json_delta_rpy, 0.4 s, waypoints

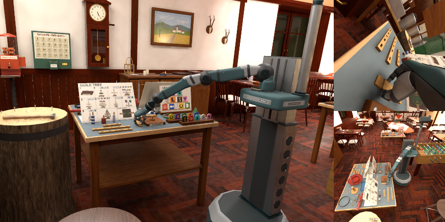R 638 -526 786, -10 -35 -93, 96 -28 0, 12, tips 15 28 125, 15 68 126, 6 44 74. Base. Camera 1255 1022 1311, -46 -85 -25, -89 46 5

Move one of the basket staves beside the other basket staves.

{"arm": {"position": {"x": 0.0, "y": 0.0, "z": 8.0}, "rotation": {"roll": 0.1, "pitch": 0.0, "yaw": 0.1}, "grip": 0.00, "thumb": {"thumb_x": 2.0, "thumb_y": 19.0, "thumb_z": -6.0}, "index": {"index_x": 2.9, "index_y": -19.5, "index_z": -6.6}, "middle": {"middle_x": 0.0, "middle_y": 0.1, "middle_z": -4.3}}, "base": {"forward": 0.3, "left": 0.0, "turn_left": -0.1}}
